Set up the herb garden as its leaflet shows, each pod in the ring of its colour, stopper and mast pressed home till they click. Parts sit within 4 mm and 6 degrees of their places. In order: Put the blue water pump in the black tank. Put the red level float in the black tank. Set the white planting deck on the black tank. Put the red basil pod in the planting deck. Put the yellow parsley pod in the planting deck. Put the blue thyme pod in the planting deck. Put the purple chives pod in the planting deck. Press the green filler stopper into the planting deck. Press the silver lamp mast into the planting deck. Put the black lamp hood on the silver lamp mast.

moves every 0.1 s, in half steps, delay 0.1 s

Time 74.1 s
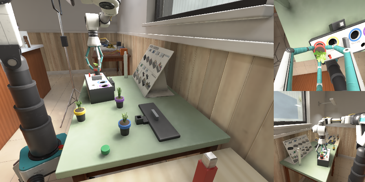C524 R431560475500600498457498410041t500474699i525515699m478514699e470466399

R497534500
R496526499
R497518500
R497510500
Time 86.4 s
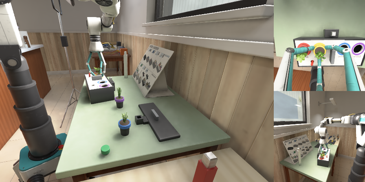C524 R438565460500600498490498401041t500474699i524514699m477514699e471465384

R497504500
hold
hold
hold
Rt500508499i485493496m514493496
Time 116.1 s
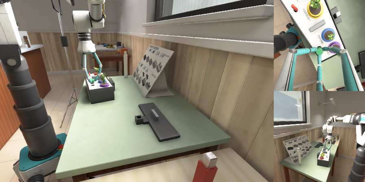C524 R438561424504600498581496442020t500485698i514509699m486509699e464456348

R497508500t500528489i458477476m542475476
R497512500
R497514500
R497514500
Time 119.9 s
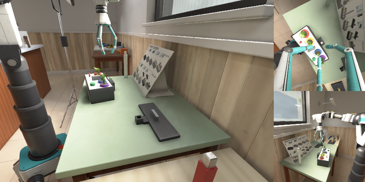C524 R455527463502600498578497438053t500467700i529517700m472516700e469440381

R561478658503508500500e492500633
R561484658503508500500e485506634
R561488658504508499500e476508640
R560494657504508499500
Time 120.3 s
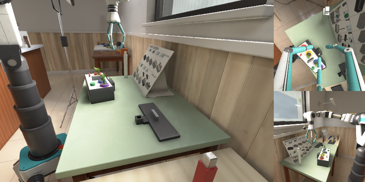C524 R464524485501600498576498435053t500467700i529517700m472516700e468440398

R554500648504508499500
R547508632
R535514605501506499500
R523520573
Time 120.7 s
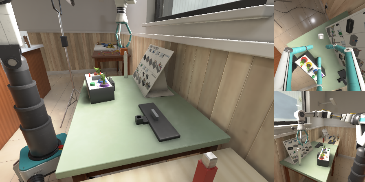C524 R474524509500600499573500431053t500467700i529517700m472516700e463443421

R512518541
R504512518503502497500
hold
hold
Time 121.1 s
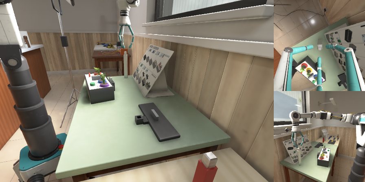C524 R477527519500600499571500430053t500467700i529517700m472516700e459447431

hold
hold
R497498500500516500500
R497498497500536500500
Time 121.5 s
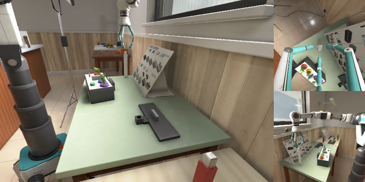C524 R477527519500600500571500430053t500467700i529517700m472516700e459447431

R497498497500556500500
R496498496500566500500
R496498496500560500500
R496498496500548500500
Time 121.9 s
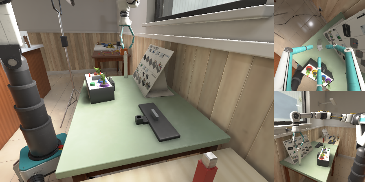C524 R477527518500600500553500415053t500467700i529517700m472516700e459447431

hold
R496498499500514500500
hold
hold
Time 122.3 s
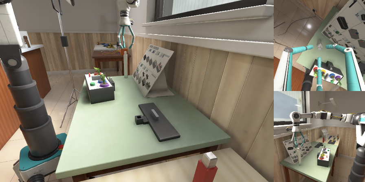C524 R477527518500600500533500406053t500467700i529517700m472516700e459447430

hold
R496518501
R496542501500502500500
R494574500
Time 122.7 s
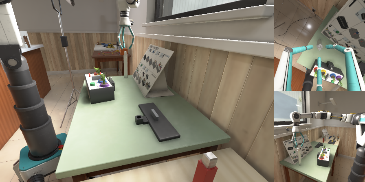C524 R477528518500600500533500406053t500467700i529517700m472516700e459447430

R496596499
R496610499
R496616499t500503500i497499500m503499500
R496612499t500505500i496497500m504498500
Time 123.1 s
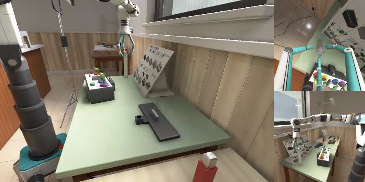C524 R477543518500600500532500405053t500467700i529517700m472516700e459454431

R496602499t500505500i496497500m504497500
R496582499t500503499i496498499m504498499
R497560500t500514496i483491495m517490495
R497534500t500504499i495498499m504498499
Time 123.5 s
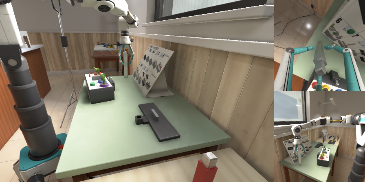C524 R477559517500600500532500405039t500474699i523513699m478513699e459463432

Rt500496502i504502502m495503502
Rt500493503i508504503m492504503
R497500500t500497501i504502501m496502501
hold
